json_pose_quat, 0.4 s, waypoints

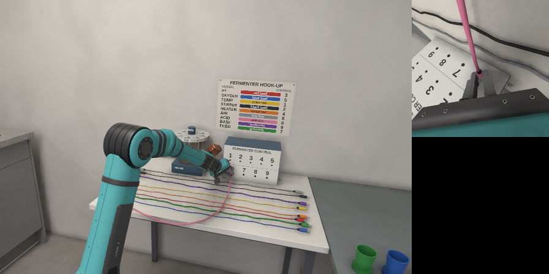R 938 -193 47, 71 -45 -54, -7 72 -69, 13. Camera -337 -468 652, 91 30 -30, 33 -94 4
{"arm": {"position": [0.938, -0.193, 0.047], "rotation": [0.346, -0.172, 0.860, -0.333], "gripper": 0.013}}

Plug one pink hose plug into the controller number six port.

{"arm": {"position": [0.936, -0.193, 0.047], "rotation": [0.347, -0.172, 0.860, -0.332], "gripper": 0.026}}
